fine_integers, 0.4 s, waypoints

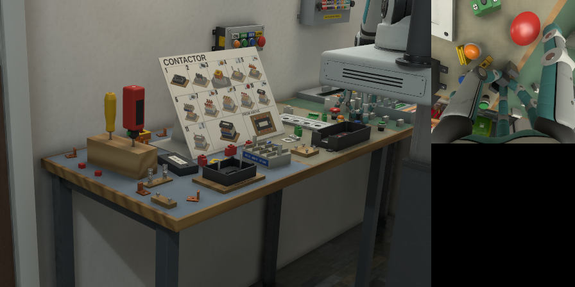R 400 -435 37, 0 0 -100, -48 -88 0, 16, tips 0 -17 147, 98 -32 141, 8 12 147, -9 14 147, -99 -32 140. Base. Camera -592 1389 548, 64 -70 -30, -73 -68 4
40028,-43493,3728,-30398,7835,17,1630,0,-1709,14652,9752,-3154,14111,827,1228,14653,-931,1368,14709,-9932,-3230,14044,0,0,0

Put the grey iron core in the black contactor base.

39856,-42143,9731,-30407,7970,-86,212,0,342,13404,9352,-3093,14355,-125,-328,13596,115,-388,13559,-9950,-3241,14050,-29,12,0
